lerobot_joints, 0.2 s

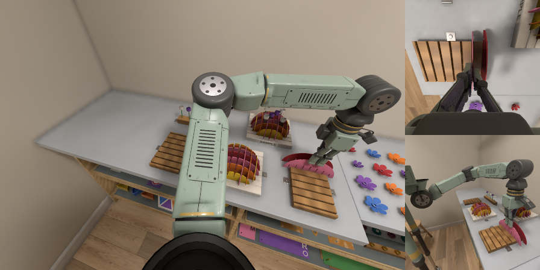R joints 2 108 87 97 72 91 12, 542 -408 82, 0 0 -100, 93 -36 0, 2. Torso joints 561. Base. Camera 238 -5 514, 72 -4 -70, -6 -100 0
{"j1.pos": 2.1, "j2.pos": 107.9, "j3.pos": 87.1, "j4.pos": 96.6, "j5.pos": 72.0, "j6.pos": 90.7, "j7.pos": 11.7, "grip.pos": 1, "t1.pos": 561.1, "forward.pos": 0.0, "left.pos": 0.0, "turn_left.pos": 0.0}

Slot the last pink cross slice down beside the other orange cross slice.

{"j1.pos": 2.2, "j2.pos": 109.0, "j3.pos": 85.9, "j4.pos": 95.8, "j5.pos": 70.8, "j6.pos": 91.9, "j7.pos": 12.1, "grip.pos": 0, "t1.pos": 561.1, "forward.pos": 0.0, "left.pos": 0.1, "turn_left.pos": 0.0}
